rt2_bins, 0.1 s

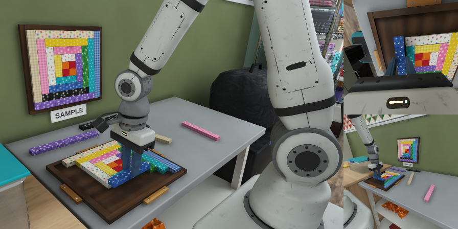R 393 156 53, 0 0 -100, 100 6 0, 24. Base. Camera -43 513 434, 61 -70 -37, -72 -69 9

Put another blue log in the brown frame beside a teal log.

0 128 128 126 128 128 128 211 128 128 128
